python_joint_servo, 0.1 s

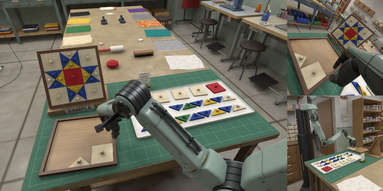R joints -15 14 114 -14 -93 19, 618 117 78, 0 1 -100, 99 -15 0, 11, tips 20 34 148, 21 78 150, 8 52 89, -13 49 79. Torso joints 653. Base. Camera 245 339 583, 53 -57 -63, -73 -69 0
arm.servo_j([-0.268, 0.245, 1.985, -0.241, -1.621, 0.332])
arm.gripper.move(0.011)
arm.move_thumb(0.020, 0.034, 0.148)
arm.move_index(0.021, 0.078, 0.150)
arm.move_middle(0.008, 0.052, 0.089)
arm.move_ring(-0.013, 0.049, 0.079)
torso.move(0.653)
base.move(0.000, 0.000, 0.000)

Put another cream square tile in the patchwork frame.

arm.servo_j([-0.171, 0.212, 2.030, -0.234, -1.636, 0.310])
arm.gripper.move(0.012)
arm.move_index(0.021, 0.077, 0.150)
arm.move_ring(-0.013, 0.049, 0.080)
